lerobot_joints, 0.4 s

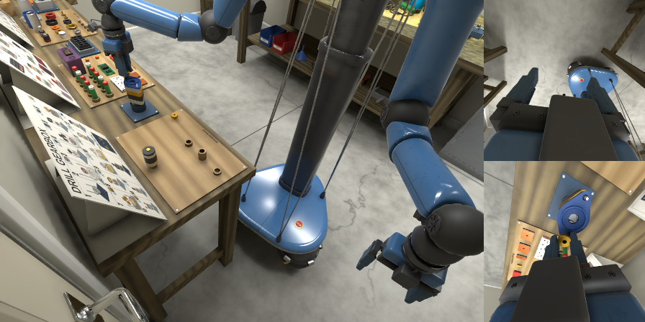R joints 51 20 86 0 -106 -167, 376 -588 954, 0 0 -100, 90 43 0, 23. L joints 25 14 90 0 -104 -25, 477 404 924, 0 0 -100, 0 -100 0, 94. Torso joints 788. Base. Camera 832 242 1484, -56 -36 -75, -61 79 7
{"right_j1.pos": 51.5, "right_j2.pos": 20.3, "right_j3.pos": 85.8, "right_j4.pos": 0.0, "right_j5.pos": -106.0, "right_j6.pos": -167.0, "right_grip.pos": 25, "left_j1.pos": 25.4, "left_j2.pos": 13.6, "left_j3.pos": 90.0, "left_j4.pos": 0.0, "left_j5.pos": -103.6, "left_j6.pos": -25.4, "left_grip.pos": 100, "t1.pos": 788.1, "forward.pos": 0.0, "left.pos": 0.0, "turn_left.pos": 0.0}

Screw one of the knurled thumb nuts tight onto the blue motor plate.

{"right_j1.pos": 51.5, "right_j2.pos": 20.1, "right_j3.pos": 86.0, "right_j4.pos": 0.0, "right_j5.pos": -106.1, "right_j6.pos": -157.0, "right_grip.pos": 12, "left_j1.pos": 25.4, "left_j2.pos": 13.6, "left_j3.pos": 90.0, "left_j4.pos": 0.0, "left_j5.pos": -103.6, "left_j6.pos": -25.4, "left_grip.pos": 100, "t1.pos": 788.2, "forward.pos": 0.0, "left.pos": -0.1, "turn_left.pos": 0.0}
